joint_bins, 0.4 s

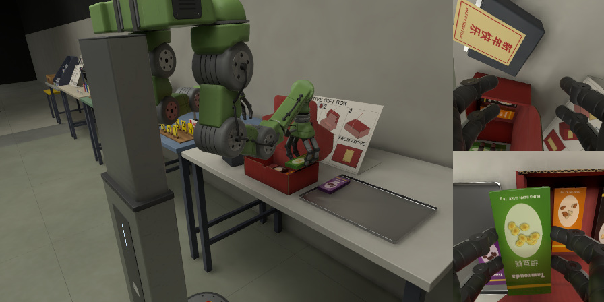R joints -15 -10 65 58 117 150 43, 493 -92 122, 0 -1 -100, 0 100 -1, 51, tips 18 -38 146, 18 29 146, -18 31 146, -18 -36 146. L joints 23 0 78 36 135 153 -64, 532 302 199, 8 -30 -95, 97 26 0, 66, tips 18 41 146, 18 -41 147, -18 -41 147, -18 41 147. Torso joints 730. Base. Camera -372 -832 598, 54 76 -36, 80 -59 -7

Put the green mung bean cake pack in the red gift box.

88 167 97 116 135 119 176 72 128 128 128 128 128 128 128 128 128 128 128 128 128 128 129 127 127 129 127 134 128 128 128 128 128 128 128 128 128 128 128 128 127 128 128 128
